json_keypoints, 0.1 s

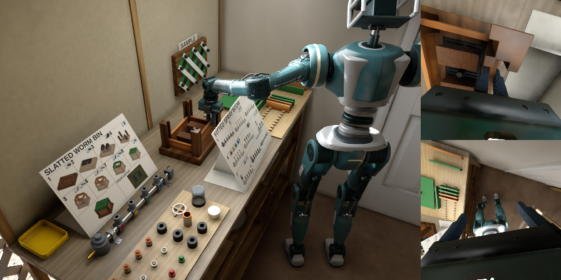R 404 -103 1332, 0 0 -100, 0 -100 0, 110. L 73 646 968, 0 0 -100, -42 -91 0, 11. Base. Camera -1241 632 1835, 80 1 -59, 1 -100 -1
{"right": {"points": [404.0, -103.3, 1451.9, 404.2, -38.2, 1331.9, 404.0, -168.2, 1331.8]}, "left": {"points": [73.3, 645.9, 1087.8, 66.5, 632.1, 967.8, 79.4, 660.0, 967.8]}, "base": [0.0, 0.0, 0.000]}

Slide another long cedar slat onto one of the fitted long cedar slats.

{"right": {"points": [404.0, -103.1, 1451.9, 404.2, -38.0, 1331.9, 404.0, -168.0, 1331.9]}, "left": {"points": [73.5, 645.9, 1086.8, 63.4, 625.2, 966.8, 82.5, 666.8, 966.8]}, "base": [-0.2, 0.1, 0.000]}
